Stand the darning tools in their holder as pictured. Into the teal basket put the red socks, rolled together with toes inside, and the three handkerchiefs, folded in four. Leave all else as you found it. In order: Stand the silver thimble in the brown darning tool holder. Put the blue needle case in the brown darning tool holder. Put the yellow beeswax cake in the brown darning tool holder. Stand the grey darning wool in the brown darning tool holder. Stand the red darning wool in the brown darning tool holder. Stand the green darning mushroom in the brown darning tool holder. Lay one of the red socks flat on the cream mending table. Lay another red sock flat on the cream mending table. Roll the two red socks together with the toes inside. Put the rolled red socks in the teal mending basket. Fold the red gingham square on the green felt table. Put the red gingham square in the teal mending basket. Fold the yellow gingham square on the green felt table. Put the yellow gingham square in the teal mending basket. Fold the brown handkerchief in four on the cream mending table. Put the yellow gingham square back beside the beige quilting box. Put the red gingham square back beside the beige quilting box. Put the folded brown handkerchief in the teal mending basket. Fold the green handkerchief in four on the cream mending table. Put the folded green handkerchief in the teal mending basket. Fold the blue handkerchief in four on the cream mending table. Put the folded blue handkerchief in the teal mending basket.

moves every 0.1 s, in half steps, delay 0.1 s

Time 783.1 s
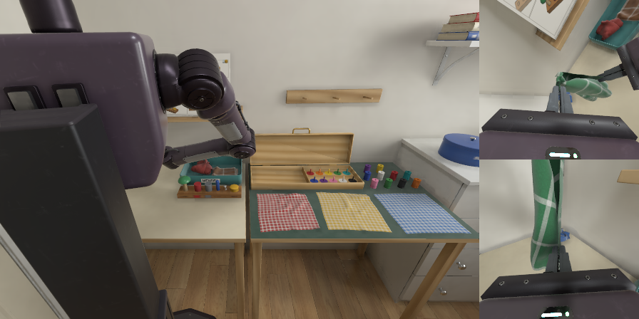C528 R376610473426531559558487580002e502573420 L362566469499560580544572446002e308553369

Re488452554
Re483450550
Re479450547
Re474450546
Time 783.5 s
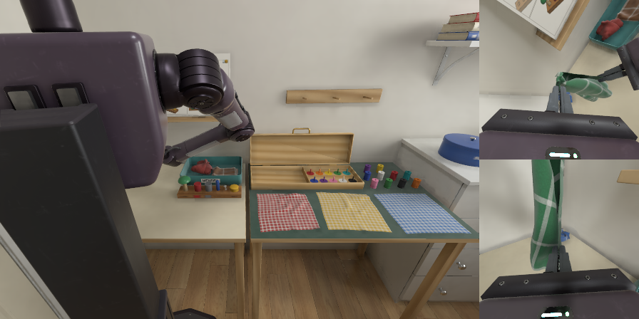C528 R376610473425531559558487580002e500562432 L362566469499560580544572446002e308553369

Re472448542
Re468446540
Re464444537
R501498497e459444533
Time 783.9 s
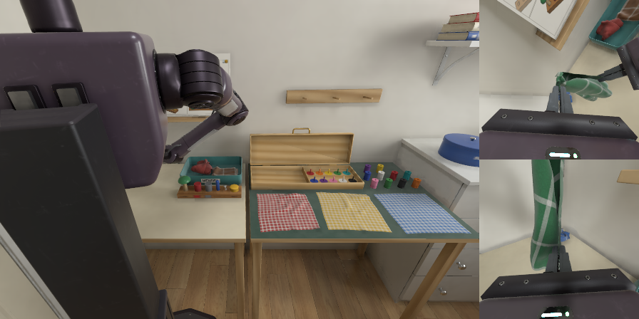C528 R376610473425531559558487580002e494551441 L362566469499560580544572446002e308553369

R502498496501500497500e469456523 L501500495498500501500
R508500493499498494500e488474512 L498504492497502502500
R512502488497498490500 L497506490496504500500
R513502487498498489500 L496508489494504501500
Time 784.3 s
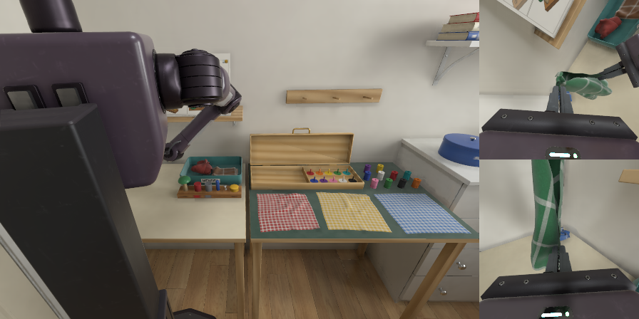C528 R377610473426534558557486581002e489541446 L362567468500562579543571445002e308553369

R513504487498496489500 L493510488494506501500
R513504487497496488500 L491510489494506501500
R512502486496496486500 L493512488494506501500
R514504485498496485500 L492514486492506502500
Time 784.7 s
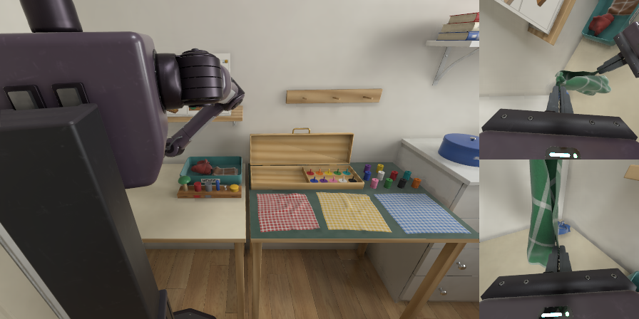C528 R379611470428541556554482582002e491538447 L360570466502565576540569440002e306551366

R516504484498496485500 L492516486492506502500
R516502484497496483500 L492516486492506502500
R519502484497496483500 L491518484490506503500
R518502483497496483500 L491518484490506503500
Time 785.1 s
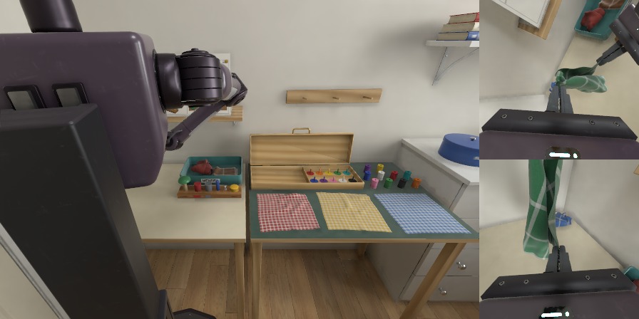C528 R382612467432551553549478584002e494535447 L357574463505570571536566434002e305550363

R518502483496496481500e502482503 L491520484489508502500
R519504482496496481500e500480504 L488520484489508502500
R518502480496496481500 L488520484492508502500
R517502481496496481500 L490522483490508503500
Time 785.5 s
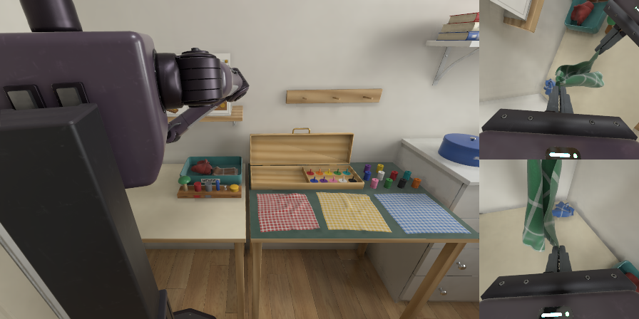C528 R386613463438561549543474586002e495531448 L354578460507575565531561427002e304548361

R517502481495496480500 L490524483490508503500
R518502480495494480500 L491524484489508502500
R518500480496494481500 L491524484489508502500
R517500481496496481500 L491522484490508503500
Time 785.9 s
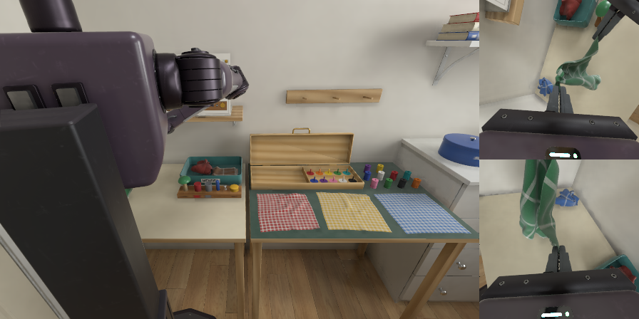C528 R389614459446571545535471589002e495529448 L352584457510580559525555421002e303547358

R517500481495496480500 L490524483490508503500
R518500480495496480500 L490526483489508502500e495488499
R518498480498496480500 L493526483489508502500e492482502
R517498481498494480500e471488506 L491524484490508503500
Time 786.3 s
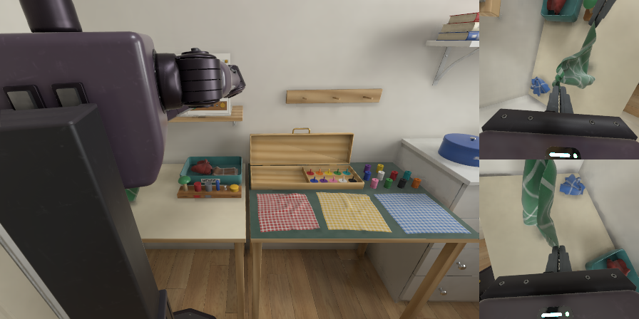C528 R393614455456580541528469591002e493528449 L349590454512585552519549415002e302545357

R517498481496494481500 L491524484490506503500
R515496482496496481500 L494526485490506503500
R515498482496496481500 L495524487492508502500
R515498482497496483500 L494524485492508502500
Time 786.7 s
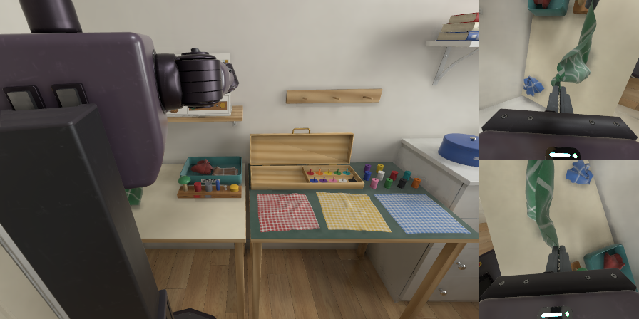C528 R396614452466586537520468593002e487526450 L347596451513588545513543411002e301544357

R513496483498496485500 L494524485490506503500
R513496483497496483500 L495524487491506501500
R511494484496496486500 L497522488492506502500
R510494485496498486500 L496522489492506502500e500498507
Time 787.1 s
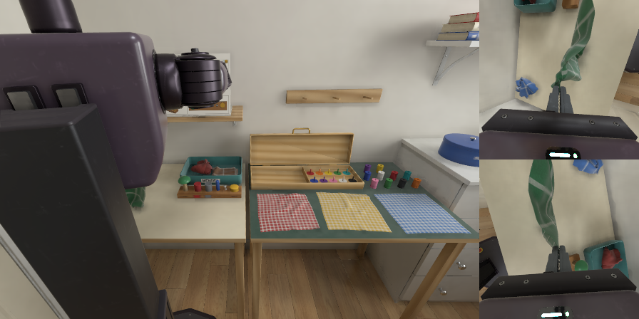C528 R398613448476591534513468594002e481525450 L345601449514591538508537408002e302544357

R511496487497498488500 L498518489494506501500e500494507
R511496487497496488500 L497518490494504501500e500496507
R509496488498498489500 L498518489494504501500
R507494489498498489500e471484498 L499514491497504502500
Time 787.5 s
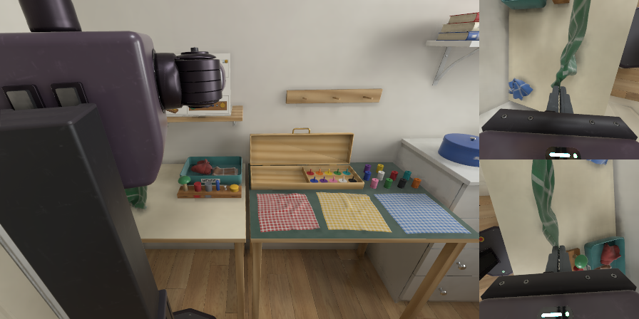C528 R400612446484593532509469595002e476523450 L344606447514593533504533406002e301543358

R507496491e481482500 L500510493497502502500
Re493490500
hold
hold
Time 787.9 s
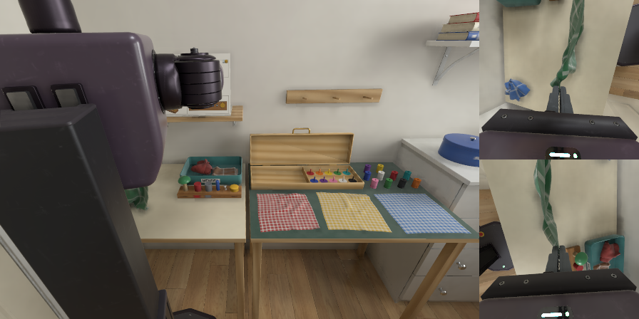C528 R400612445487594531507469595002e473521450 L343608446514594531502531405002e302544359

hold
hold
hold
hold
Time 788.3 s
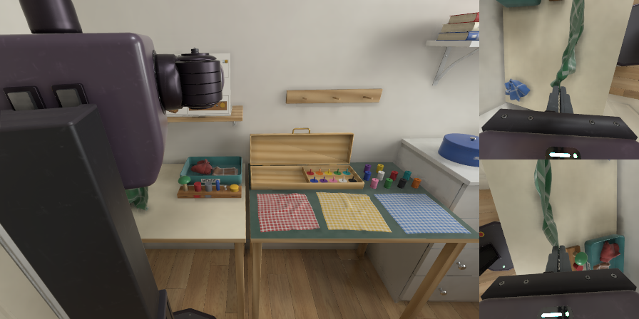C528 R401612445487594531507469595002e473520450 L344608446514594531502531405002e302544359

hold
hold
hold
hold
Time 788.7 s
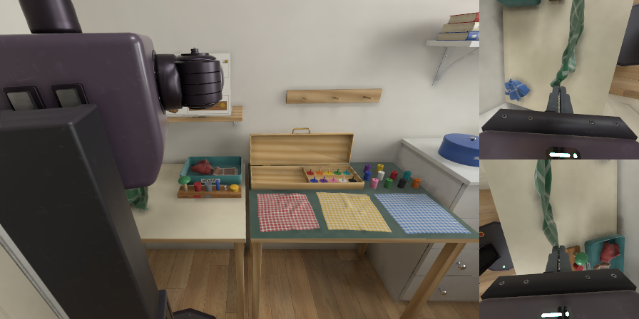C528 R400612445487594531507469595002e473520450 L343608446514594531502531405002e302544359

hold
hold
hold
R503496498 L502496499
R503484498e497488499 L502484499e499486503
